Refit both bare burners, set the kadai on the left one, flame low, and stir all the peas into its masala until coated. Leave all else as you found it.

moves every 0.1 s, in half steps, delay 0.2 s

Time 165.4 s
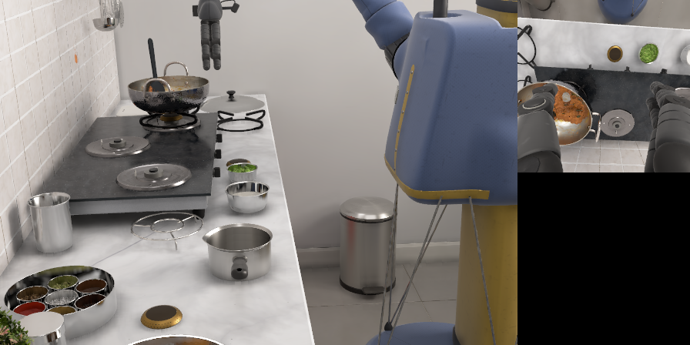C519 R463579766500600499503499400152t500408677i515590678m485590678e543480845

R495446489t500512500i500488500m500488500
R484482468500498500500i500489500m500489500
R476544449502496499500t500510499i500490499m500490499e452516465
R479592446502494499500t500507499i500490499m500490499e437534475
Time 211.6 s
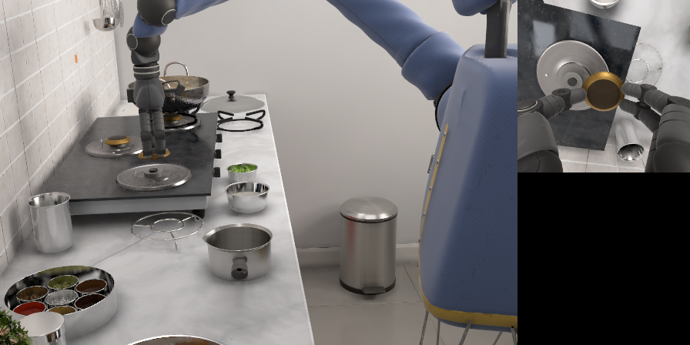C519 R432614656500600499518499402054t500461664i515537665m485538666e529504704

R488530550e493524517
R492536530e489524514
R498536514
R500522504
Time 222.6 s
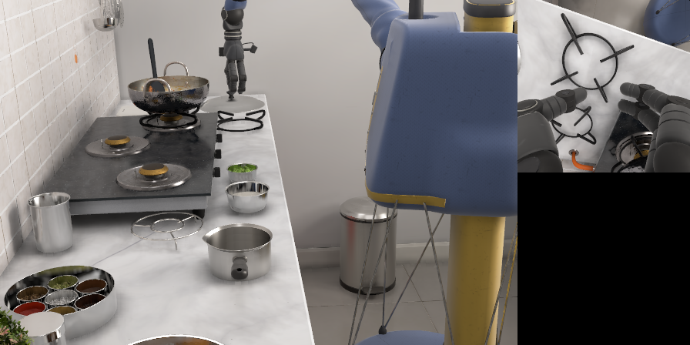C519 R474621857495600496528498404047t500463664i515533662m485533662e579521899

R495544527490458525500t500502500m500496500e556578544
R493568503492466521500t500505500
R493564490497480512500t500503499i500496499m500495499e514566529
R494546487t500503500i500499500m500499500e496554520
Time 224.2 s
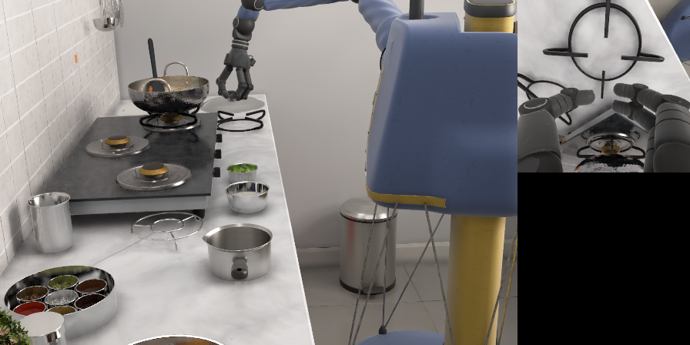C519 R470632861478595480566500425026t500475659i515524660m485524660e593544912

R491544486
R495528489
R497522493
R497522493e490520503
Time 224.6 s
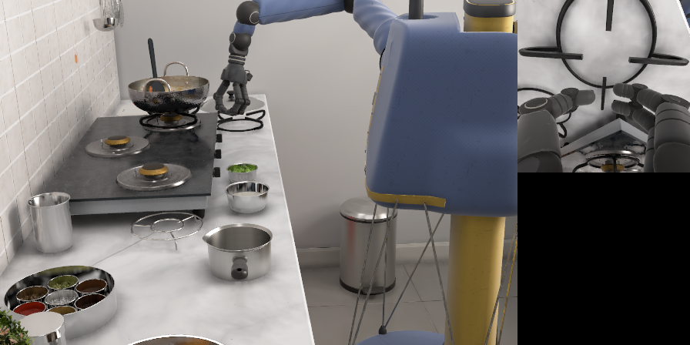C519 R467645859478596480566500425026t500475659i515523660m485523660e587551913

R497520493e491526504
R497518493e493524503
R497510495e495518503
hold
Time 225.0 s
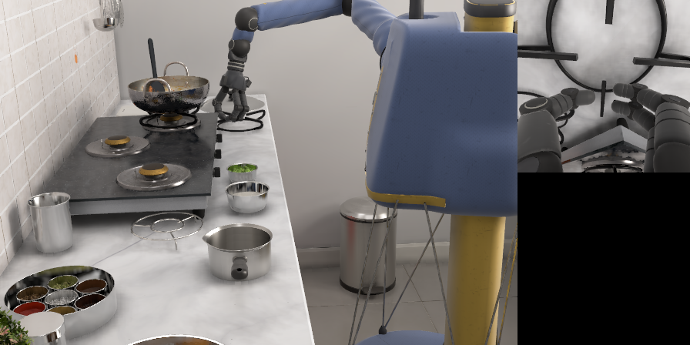C519 R466650858478596480566500425026t500475659i515523660m485523660e585555913

hold
hold
Rt500504500i500496500m500496500
Rt500505500i500495500m500495500
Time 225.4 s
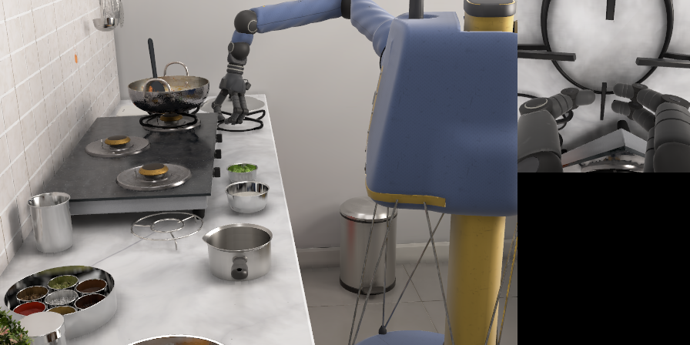C519 R465652857478595480566500425026t500475659i515523660m485523660e584556914

Rm500495500
Rt500503500i500495500m500495500
Rt500503500i500495500m500495500
Rt500503500i500495500m500495500
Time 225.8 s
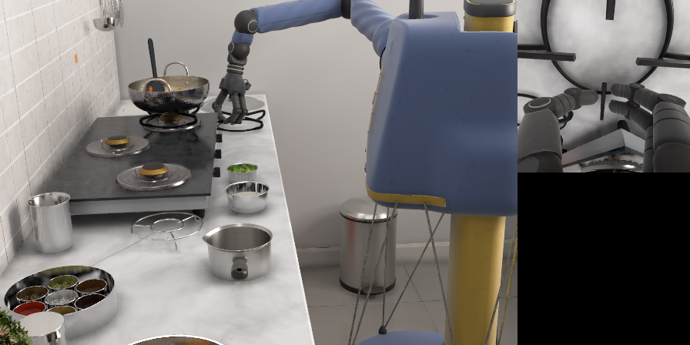C519 R465652857478595480566500425016t500480659i515519660m485519660e584556914

Rt500504500i500495500m500495500
Rt500504500i500495500m500495500
Rt500504500i500495501m500495500
Rt500504499i500495500m500500499
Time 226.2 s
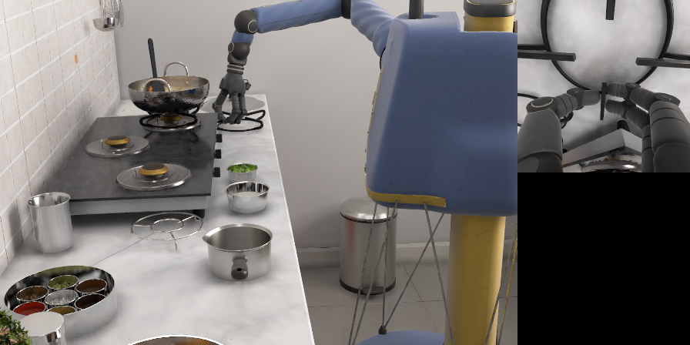C519 R465652857478595480566500425006t500484659i515513660m485513660e584556914

Rt500502498i500498499m500498499
R502498499t500508495i500495496m500493496
Rt500513491i500490493m500488493
Rt500514491i500489493m500488493
Rt500514491i500488493m500487493
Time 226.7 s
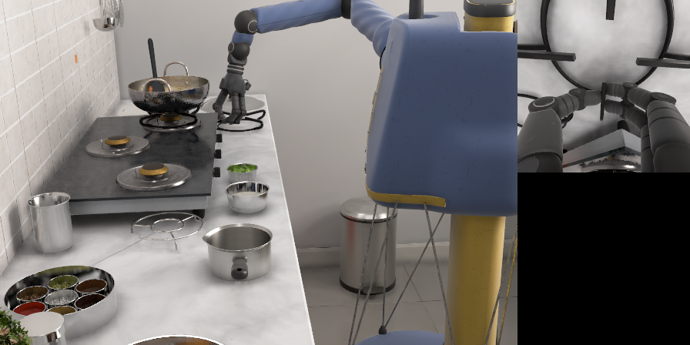C519 R465652857478595480566500425001t500487658i515510660m485511660e585556914

Rt500513492m500487494
hold
hold
hold
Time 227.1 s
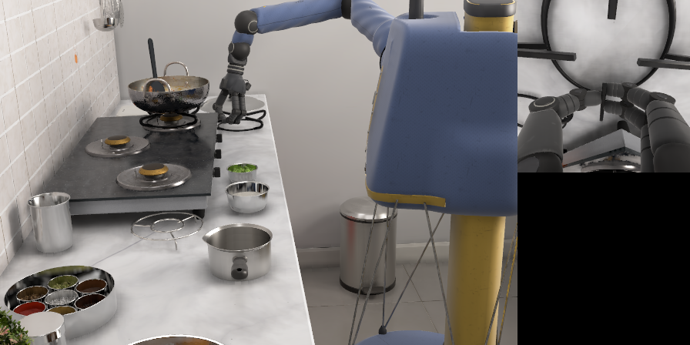C519 R465652857478595480566500425000t500487658i515509659m485510659e585557914

hold
R501494497
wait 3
R502470499
R502448499
R501440497
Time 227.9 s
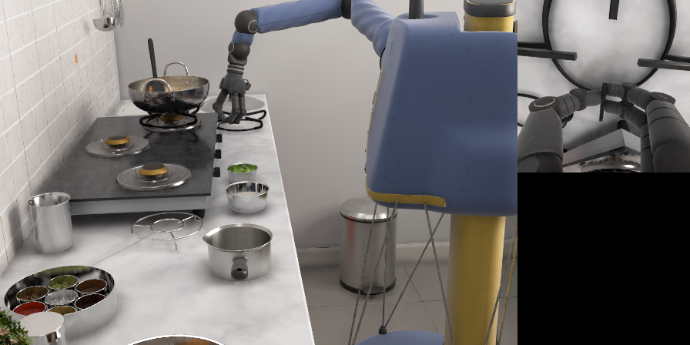C519 R466652857478595480566500425000t500487658i515509659m485510659e585557914

R501448497
R501468497
hold
Ri500487491m500489495
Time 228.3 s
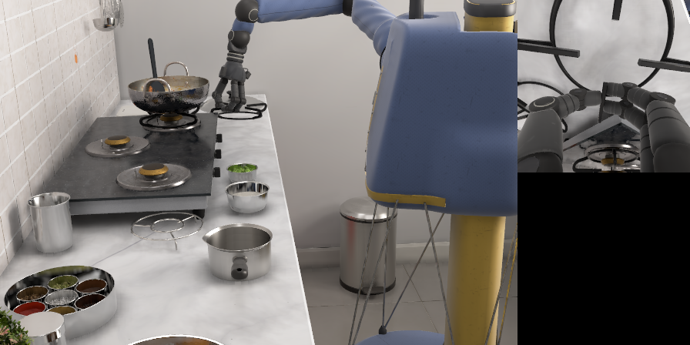C519 R465641857477595480566500425000t500487658i515509660m485509659e586554913

hold
R501494497
hold
R501490497
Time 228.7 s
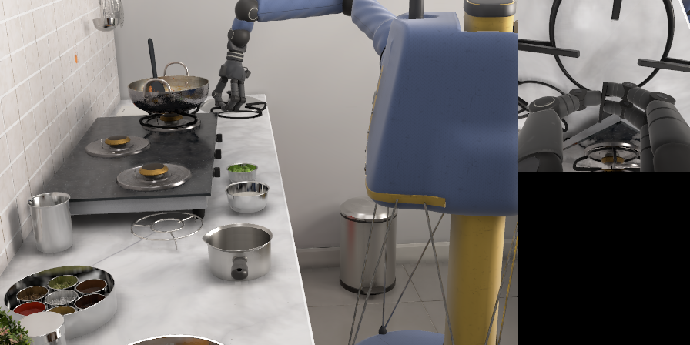C519 R465641857477595480566500425000t500487658i515509660m485509659e586554913

R503466496e500484496
R504436494e500470491
R505406487504500498500
R505388478
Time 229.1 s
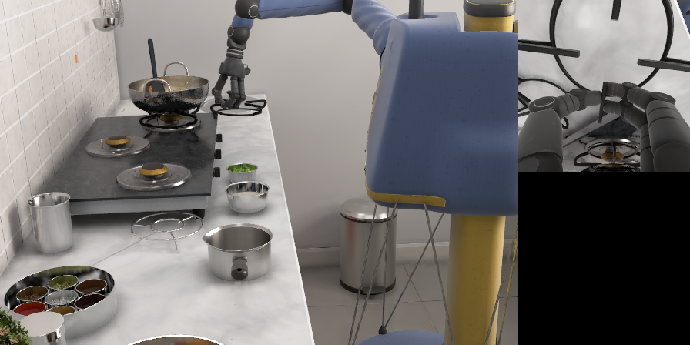C519 R466636857477595480566500425000t500487658i515509660m485509659e586552913

R501376469e490450483
R499376461501498497500e483442477
R496380449e473436471
R489386435e467434467
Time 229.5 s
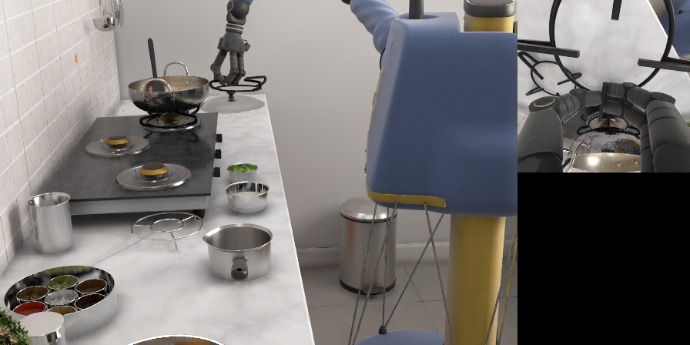C519 R466613852477595481566501425000t500487658i515509660m485509659e586543910

R484398419503498496500t500513493i500486490m500490496e455434462
R479410406e451428453
R475426397503496496500e462404439
R474436390e467394427
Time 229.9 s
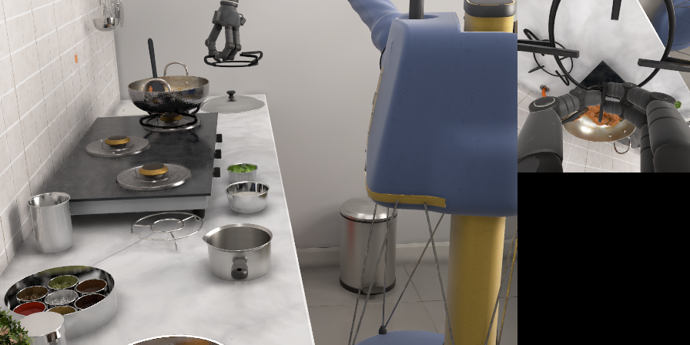C519 R463590838478596481567501426000t500487658i515509660m485509659e579528903

R473446384502498499500e458416431
R471456383502498499500e445444440
R467466380502496499500e436458440
R468472378e432464437
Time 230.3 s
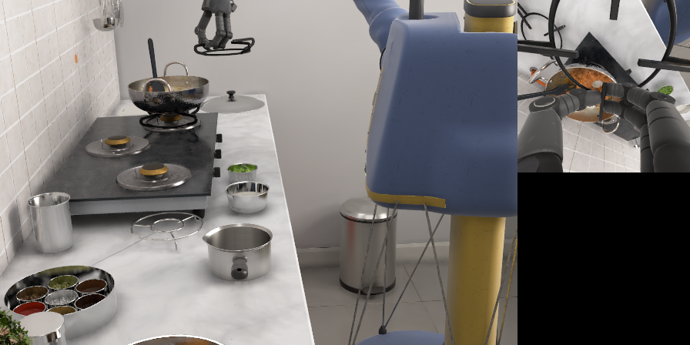C519 R457578814480596482569501427000t500487658i515509660m485509659e569508888

R470478377502496499500e431468435
R469482375e432470433
R469488375502496499500e431476429
R469494375e429480425
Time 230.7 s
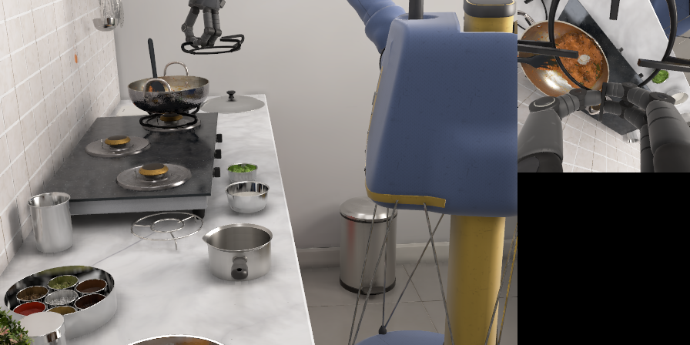C519 R450573788481597483571502429000t500487658i515509660m485509659e555498873

R469498375500496500500e431484425
R471502374502496499500e433488419
R472508376e431492416
R470512377502498499500e433496415
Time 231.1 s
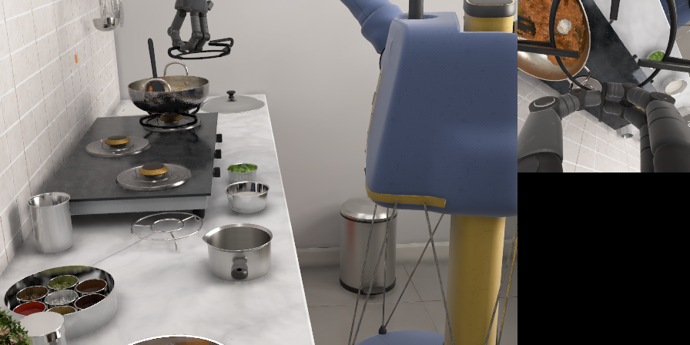C519 R443572761482597484573502431000t500487658i515509660m485509659e539492855

R470516377500496500500e434502412
R470522377500496500500e436508409
R472528381e438510408
R472532381503498501500e439514405
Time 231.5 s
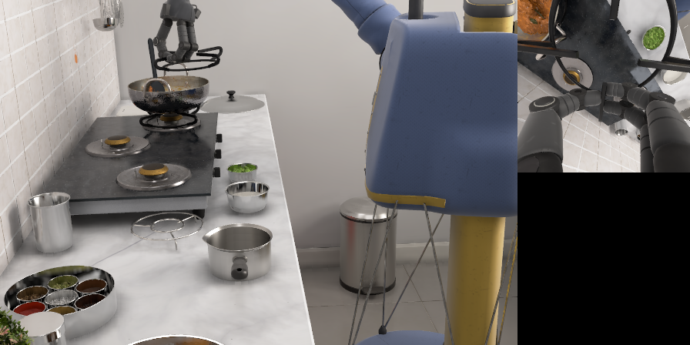C519 R436576734483597484574502433000t500487658i515509660m485509659e524490835

R473536382e440520402
R473540382500498500500e444526402
R472544385500496500500e441538404
R472548387i500486489m500491496e439548405
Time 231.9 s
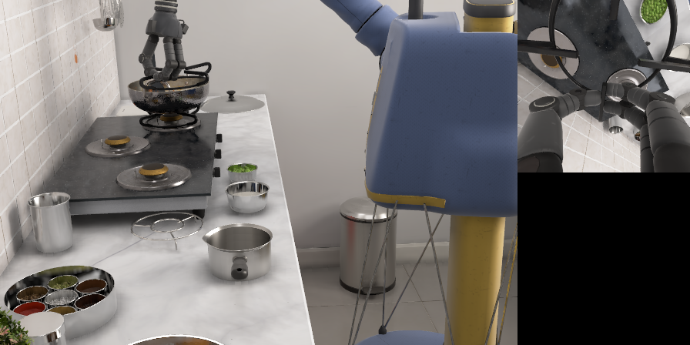C519 R430584709484598485575502434000t500487658i515509660m485509659e512492813

R473554389e447548403
R473558393501500502500e455546402
R476560398e461546404
R478562408e466548414
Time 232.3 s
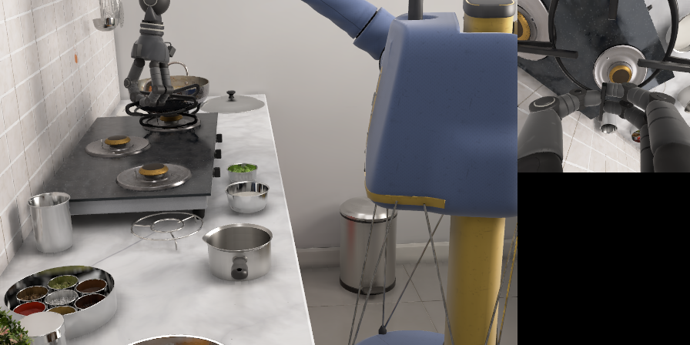C519 R423596684485598485576502435000t500487658i515509659m485509659e500501791

R482558429e472544432
R487550449e477540451
R491546462e479538466
R492548470e482536471
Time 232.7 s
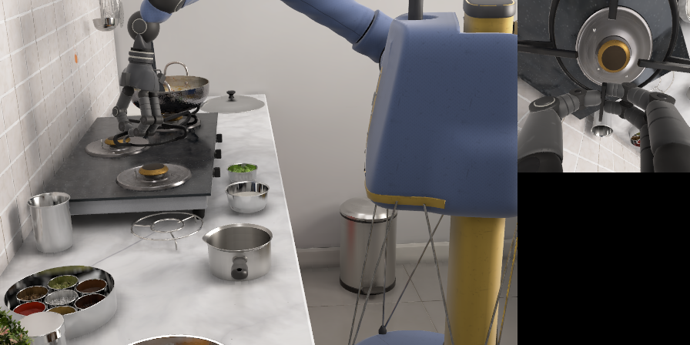C519 R418609666484598486576503435000t500487658i515509659m485509659e493510772

R495544480
R499538489
R502522495
hold
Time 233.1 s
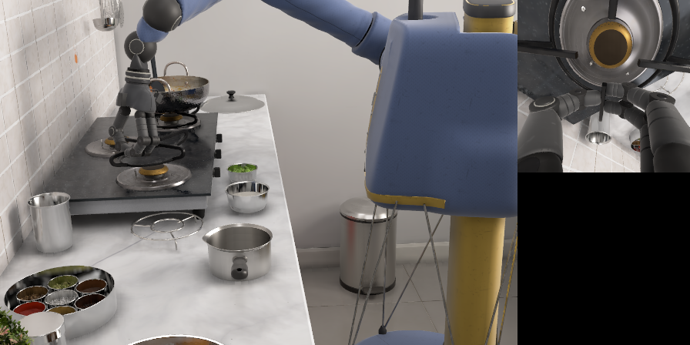C519 R417620660484598485576503435000t500487658i515509659m485509659e489517765

R503494501
hold
hold
hold
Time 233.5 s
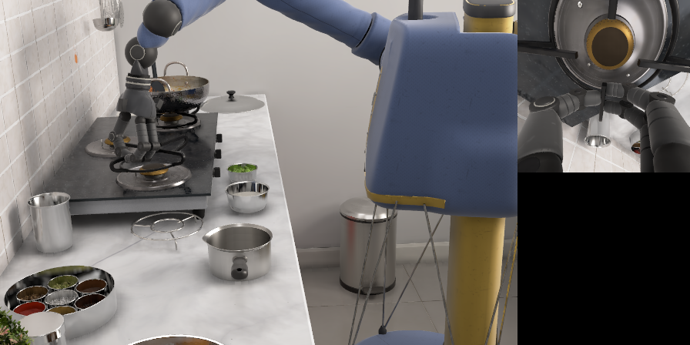C519 R417622660484597485576503435000t500487658i515509659m485509659e488519765

hold
R503496501
R504498503
hold
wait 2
